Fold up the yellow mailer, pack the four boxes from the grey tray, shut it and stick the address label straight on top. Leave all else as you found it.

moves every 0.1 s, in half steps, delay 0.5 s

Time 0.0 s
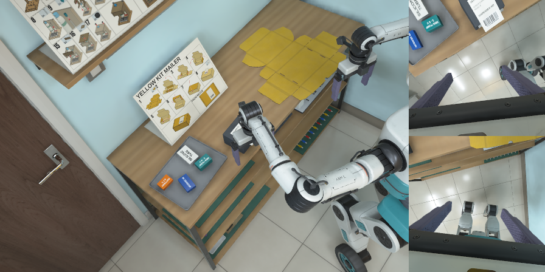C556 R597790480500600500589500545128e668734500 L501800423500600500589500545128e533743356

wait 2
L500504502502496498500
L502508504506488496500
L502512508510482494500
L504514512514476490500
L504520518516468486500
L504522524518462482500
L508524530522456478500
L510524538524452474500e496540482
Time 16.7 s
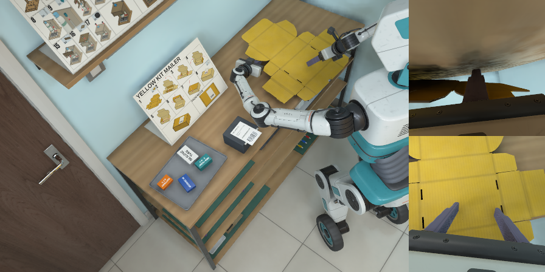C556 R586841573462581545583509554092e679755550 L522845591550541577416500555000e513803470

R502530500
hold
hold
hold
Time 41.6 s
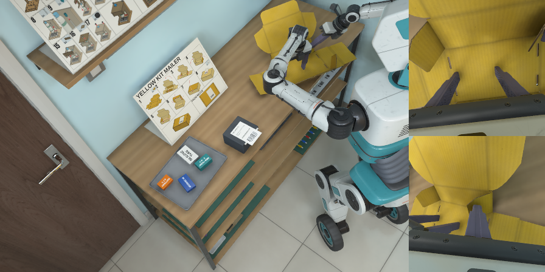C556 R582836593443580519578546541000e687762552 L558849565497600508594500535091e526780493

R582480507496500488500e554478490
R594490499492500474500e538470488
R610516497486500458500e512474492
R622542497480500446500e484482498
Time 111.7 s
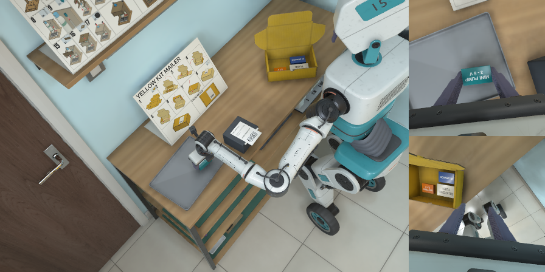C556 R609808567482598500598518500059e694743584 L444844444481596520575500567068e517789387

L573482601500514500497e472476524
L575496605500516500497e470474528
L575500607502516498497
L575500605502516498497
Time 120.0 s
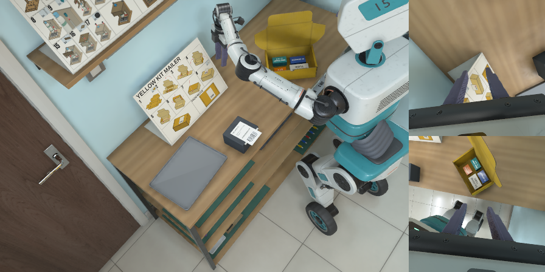C556 R605766563471596500563519575052e694730571 L474810559485598491542498409045e503753493

L498500498 B497500484
R496500502500498500500 L494502498
hold
hold
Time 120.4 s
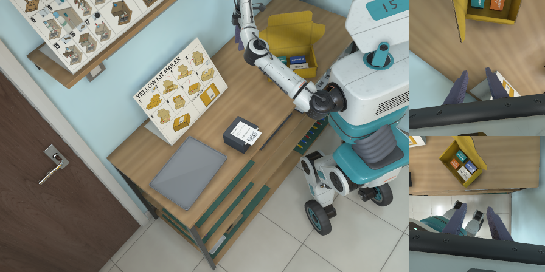C556 R626766559472596506577519561052e714730550 L496809581483598494524498403045e512753511

hold
hold
hold
R494510512502496500500
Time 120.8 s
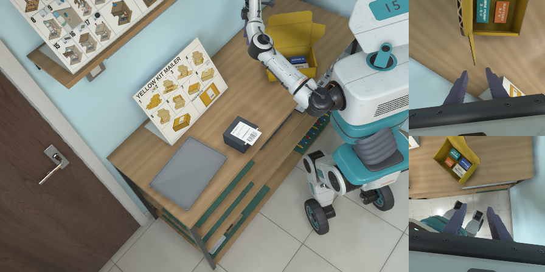C556 R632766557472596508580519556052e720730542 L504810587483598495518498402045e515753516

R484520526502490500500
R472538550504480502500
R461554570506472502500
R455566582508466502500e468524544
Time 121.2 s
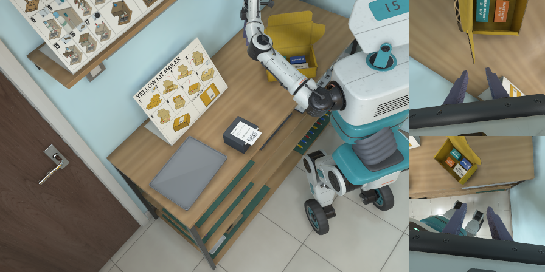C556 R632765557472596508580519557052e720730543 L504810587483598495518498402045e515753515

R449570586510464502496e462526544
R449574584512462502500e460534546
R451582578512458504500e460540546
R453594562512452504500e466546542
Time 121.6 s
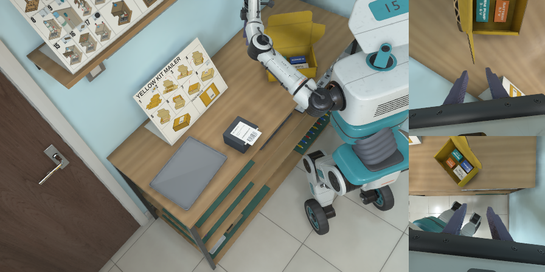C556 R628772565471595507573518566052e718732546 L504810587483598495518498402045e515753515

R454604544514448504497e470554540
R460606524516446504500e478556534
R466600508514448504500e482548526
R476574500512460504500
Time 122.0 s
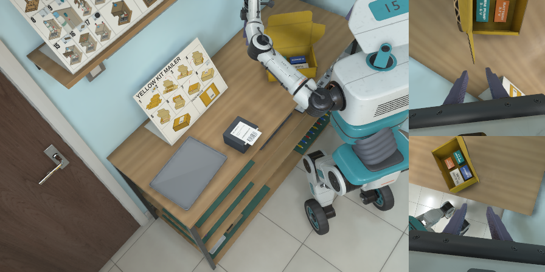C556 R617787583468595504552514585048e709738557 L504810587483598495518498402045e515753515

R486546500508476502500
R494520500504490502500
hold
R500500500500500500500
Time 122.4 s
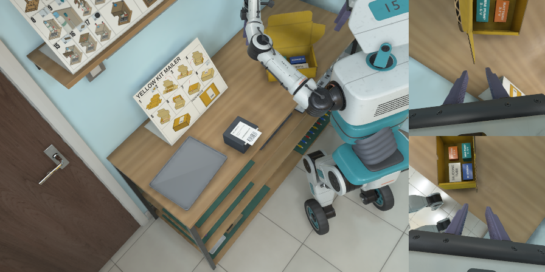C556 R607810591465594500515506599045e702749565 L504810587483598495518498402045e515753515

hold
R498500500 L502500500
R488500502500502500500 L512500502
R474500502 L526500504500498500500
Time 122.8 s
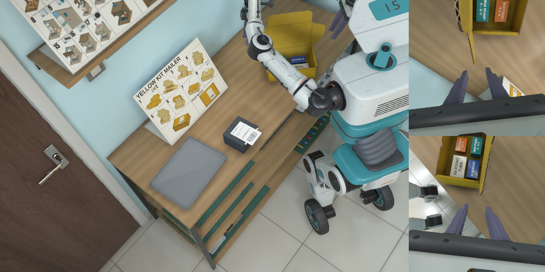C556 R605818591464593498499501600045e700755568 L504810587483598495518498402045e515753515

R456500502500502500500 L544500508
R446500502 L554500510500498500500
R452500502 L548500510
R464498500e468492502 L534500508
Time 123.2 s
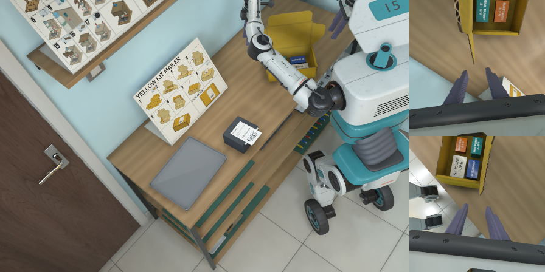C556 R604818591464593498499501600045e700755568 L504810587483598495518498402045e515753516

R482498500 L518500504
hold
R500500500
R500502500500500500460 L500500500500500500460
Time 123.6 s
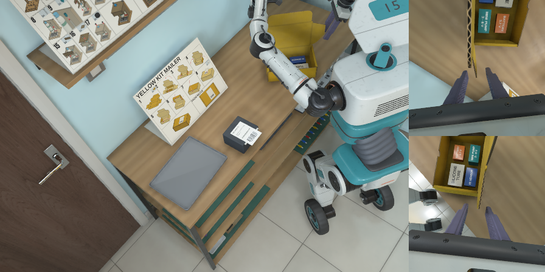C556 R595819591464593498500502600045e692755570 L514809589483598495519498402045e517753517

R500502500500500500460 L498500500500500500460
R500500500500500500460 L500500500500500500460
L500500500
R500500500500500500460 L500500500500500500471
R500500500500500500478
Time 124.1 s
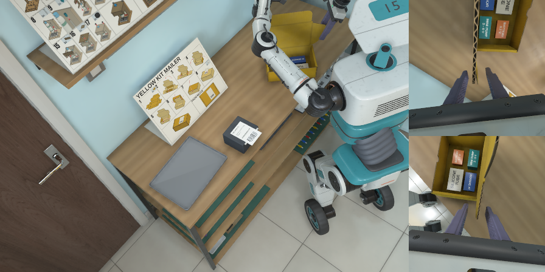C556 R591818592464593499500501600045e687754570 L517809589483598495519498402045e519753519

hold
hold
hold
hold
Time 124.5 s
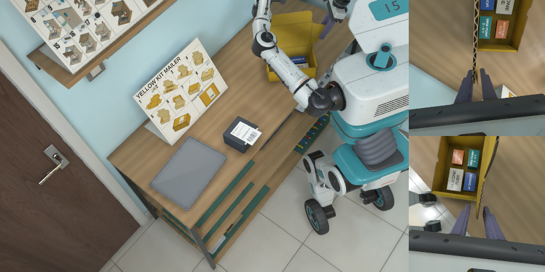C556 R591818592464593499500501600022e687754570 L517809589483598495519498402007e519753519

hold
hold
hold
hold
Re502508502
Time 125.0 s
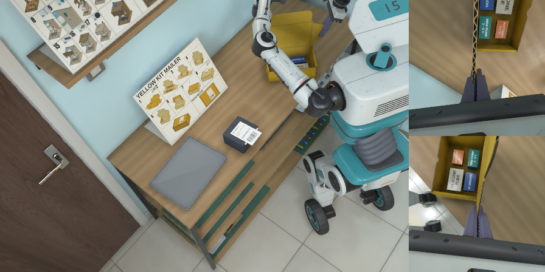C556 R591818592464593499500502600002e687754570 L517809589483598495519498402002e519753519

Re502528508
Re504538510
Re500542510
Re498538508
R500500498500508500500e500532506 L500500496500492500500
R500500492500520500500 L500500492500482500500
R498500486502534500500 L504502486502470500500
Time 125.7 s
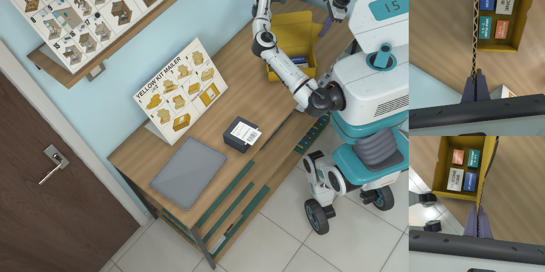C556 R591818592464593499500501600002e687756571 L517809589483598495519498402002e519753519

R496500480504548500500 L506502482504456500500
R492502474504562500500 L510502476504444500500e490494488
R488502470506574502500 L512502474504434498500e488492484
R482502470506580502500 L516504472506428498500e482494480
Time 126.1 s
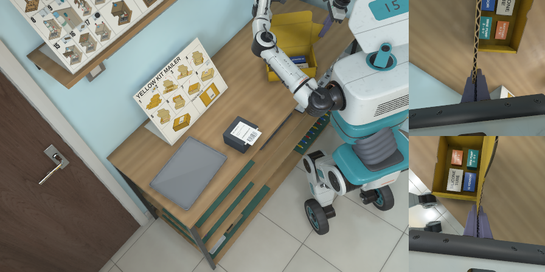C556 R591818591464593500505501600002e688764573 L517809589483598494523499403002e519753519

R478504472508582504500 L520504474508426496500e478496480
R474506474508584504500 L524506476508426494500e478498478
R472506478510582506500 L524506478510426494500
R472506482510578508500 L524506482512430492500
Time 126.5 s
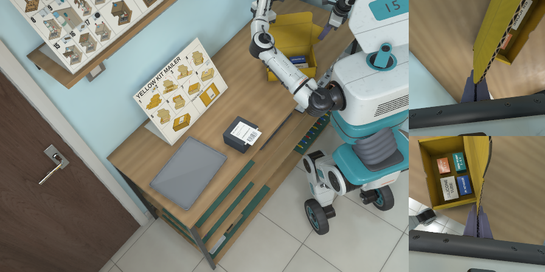C556 R590818586468593517543498590002e688761572 L519810585485599492555502417002e517752517

R472508486512572510500e402484473 L524508486512436490500
R476508488514560510500e414480467 L522508488514444490500
R482510490516548510500e428488469 L516510488518456492500
R488510492518528506500 L508512486520474494500
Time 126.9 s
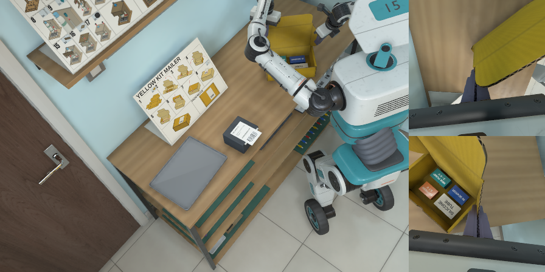C556 R585819581482590540587496548002e673753571 L523810579493599493591504458002e512751512

R496512492520510504500 L502512486522490498500
R502512492522498500500 L500514486522500500500
R504514492522494498500 L498514488522506502500
R502512494518494498500 L496512490518506502500
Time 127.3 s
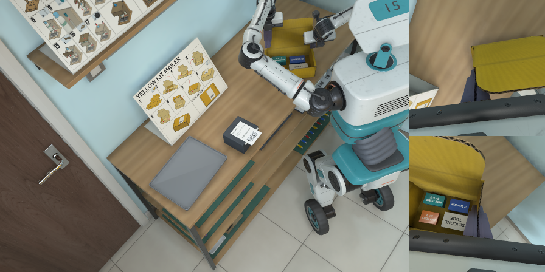C556 R580821578500584554600500501002e652749565 L528812576500600502600500501002e505752505

R502508494514496498500 L498510492514504502500
R502506496
L500502498502500500500
hold
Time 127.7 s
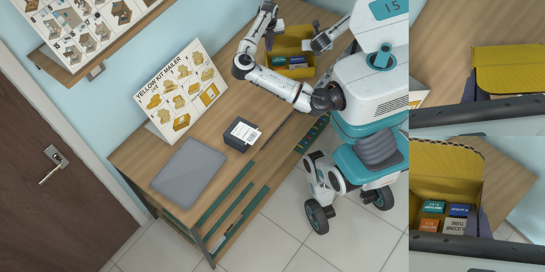C556 R579823576502574567600502495002e643748561 L529815573501598519600497507002e497754493

hold
L500500500500500500518
hold
hold
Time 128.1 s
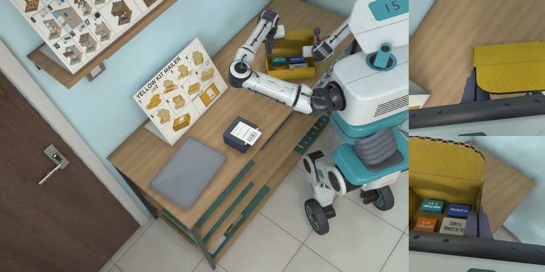C556 R580825575501568573600501497002e639749558 L528817571501596527600498504002e493757486

hold
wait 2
L500494496
L500480486e498488486
L500462478500502502500
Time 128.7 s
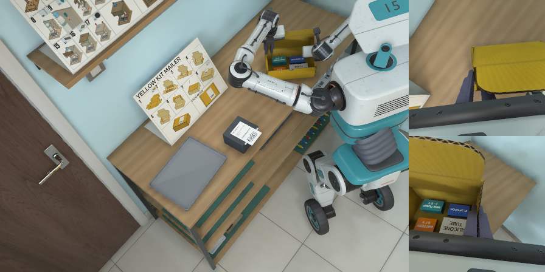C556 R580825575501568573600501497002e639749558 L528817571501596527600498504020e493757486

L496446474500508502500
L484446480498518502500
R500502500500500500500 L468458498494536506500
L458464516492552508507
L456464528490566510500
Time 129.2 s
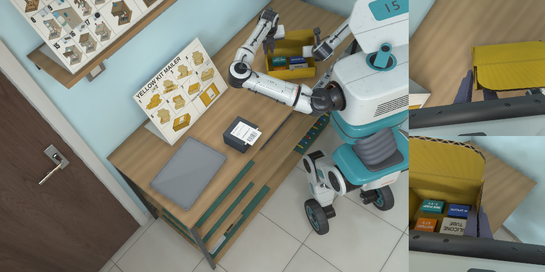C556 R580824575501568573600501497002e639749558 L528815570501596527600498504020e493756485

L472460542490576512519e533476558
L505460560488584514500
L531460570490586514512
L543464568490582512500
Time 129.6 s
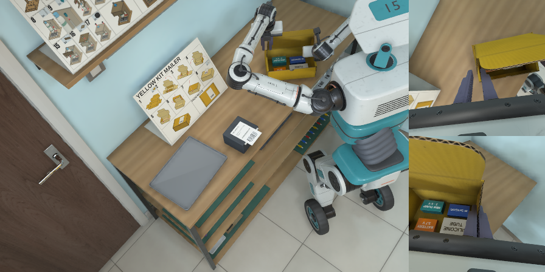C556 R580824575501568573600501497002e640749559 L525804567502597526599501489020e493753482

L554468554492574512507
L578474527492564512500e572478555
L596482507494554510506e558478535
L604486495496548508500e546482526
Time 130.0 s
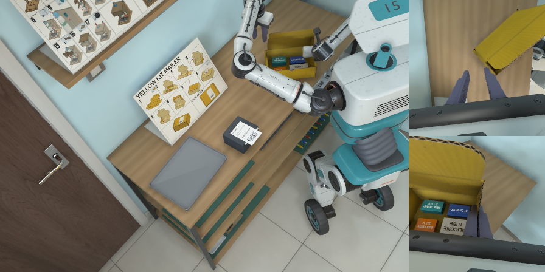C556 R580825575501568573600501497002e639749558 L519796575507599515579504438039e500749495

L594490487496540506500e536486518
L570496479496528504500
L542508468498516502500
L518524454
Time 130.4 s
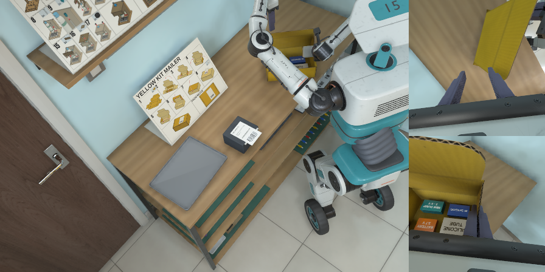C556 R580825575501568573600501497002e639749558 L532789586505600504533502406058e517745513

L502540450500502498500
L498556458
R500500502498500502518 L498564474498500500503e468522484
L498558490
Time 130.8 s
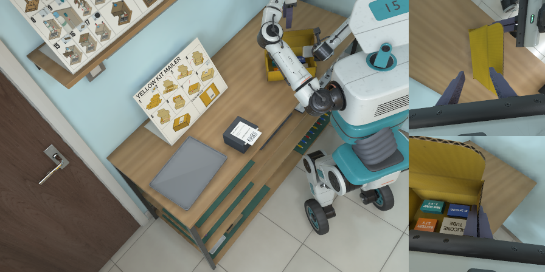C556 R580824575501568573600501498002e639749558 L552786584500600500504500400064e525742517

R500502494 L498542500
R502506474498500500500 L498522502
R502508456
R502508452
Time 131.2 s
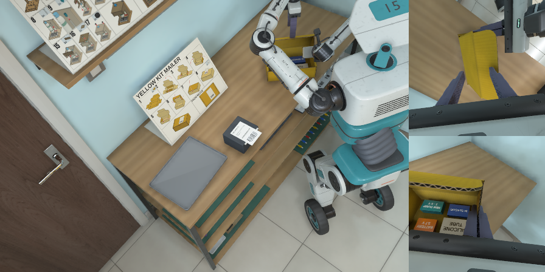C556 R580825575501567574600501498002e639749558 L554793574500600501500501400064e516745512

R508506462e486496488
R522502482
R536498498498500500500
R544496506494498504500
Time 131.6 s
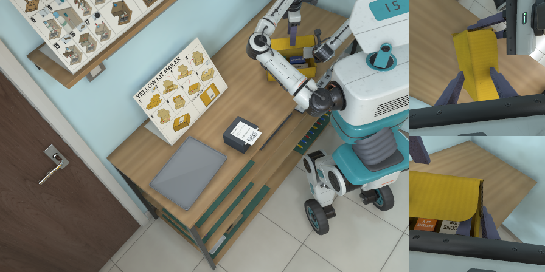C556 R580825573501568573600502498020e638749558 L554801572500600499500499400067e513748511

R534498512488496510493
R510504516478492516500
R492508520466486524480
R484510526454482532500
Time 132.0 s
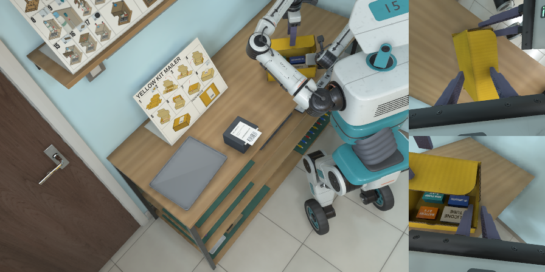C556 R582826565501568573600502498020e636749556 L554802572500600500500500400066e513748511

R482506526454482534500e638540539
R484502522462484530500e612538521
R488508514474488522500
R494522510486494512500
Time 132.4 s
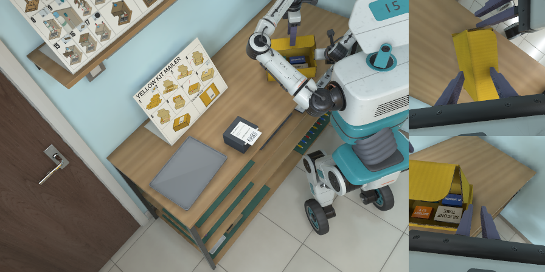C556 R589826567493574567600509501020e649748563 L554802572500600500500500400066e513748511

R496530504494498504500
R496530502
R498522502
R500518502
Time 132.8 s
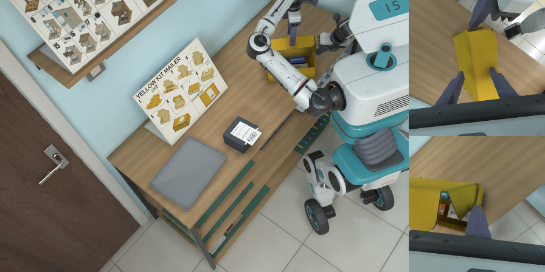C556 R585827572467586538594533507000e677755572 L554802572500600500500500400066e513748511

hold
R502516502498500498500
hold
hold
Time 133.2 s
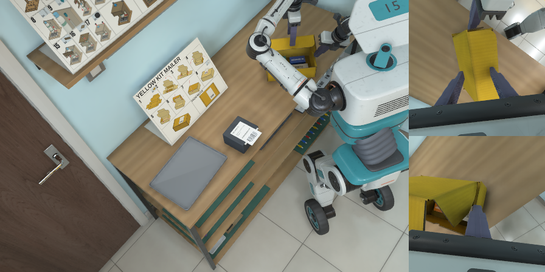C556 R584832573461587531592539507000e681761573 L554801572500600500500500400066e513748511

L498516496
L496528486
L496540480
L496546482500500500494
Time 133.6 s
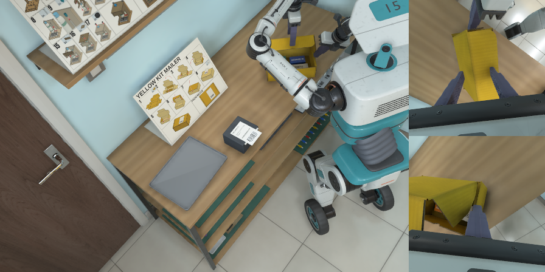C556 R584832573460586531591540508000e682761573 L554801572500600500500500400066e513748511

L496550486506500500500
R500516502 L496558482510500500488
L496552488516500498500e466518466
L496540496522500500496e466512462
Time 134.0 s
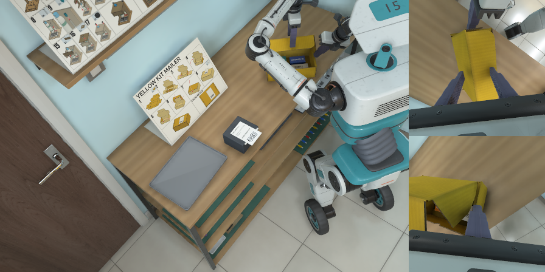C556 R584832573460586531591540508000e682761573 L554804571500600500500500400066e511749510

L496532500528500500500e466514458
L496528500530498500500
L496524502530498500500
L496522502530500500495
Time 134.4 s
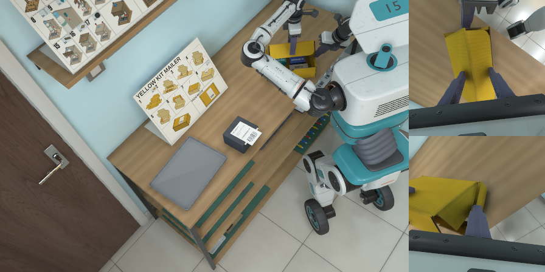C556 R584832573460586531591540508000e682762573 L554812566500600506500506400056e506753506

L496526502532500500500
L498528500530500500500
L498526500526500498500
L498524498520500498515
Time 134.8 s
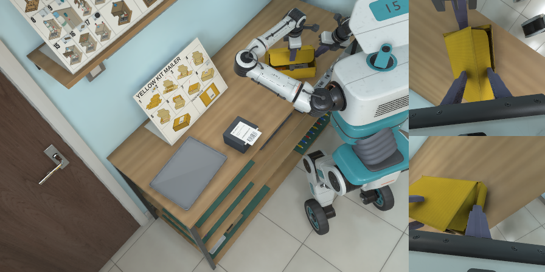C556 R584832573460586531591540508000e682762573 L554818565500597525500525403052e499755497

L498518494506500500500
L498512490494500500530
L500510488488500500500
L498508488486500500500
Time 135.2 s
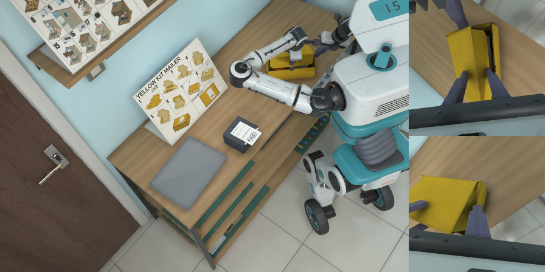C556 R584832573460586531591540508000e682761573 L554823563499589546500546411048e493760488

L498512490484500500500
L498518492480498500500
L500532490472500500500e516488532
L500540488468500500500e518494538
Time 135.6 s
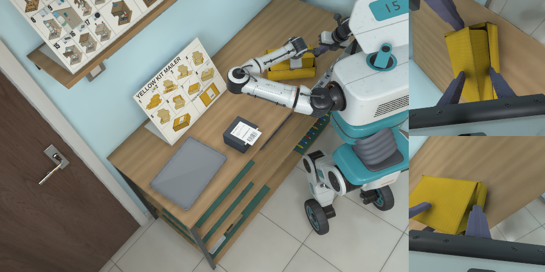C556 R584832573460586531591540508000e682761573 L554827561500586552500552414072e491763485

L498538494476500500500
L498530498488500500500
L498518500
L498510500498500500500
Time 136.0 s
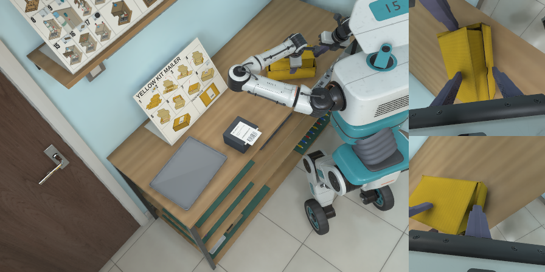C556 R584832573460586531591540508000e682761573 L554828559500591542500542409078e492762488

hold
hold
R508502496 L498492500
R516482490 L498470500
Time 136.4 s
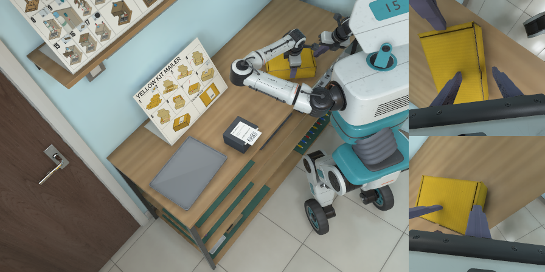C556 R584832573460586531591540508000e682761573 L554835557500596527500527404078e495762493

R522450484 L494434496504502494500
R520420484e520452486 L486408488512506488496
R514430486 L468402476524512478500
R510454490 L456406468534516468492
R504476496 L450428460538520462500
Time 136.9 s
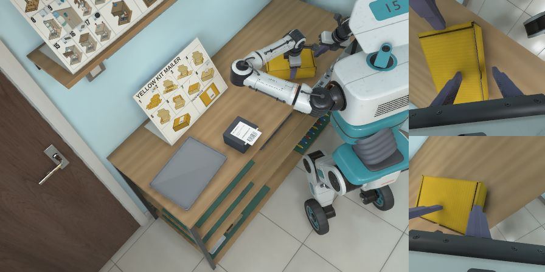C556 R584832573460586531591540507000e682761573 L553835557500596526500526404078e495762493

L450450458540522462500
L448474458542520462500
L448500458540520462500
L452514462536516468496e545542386
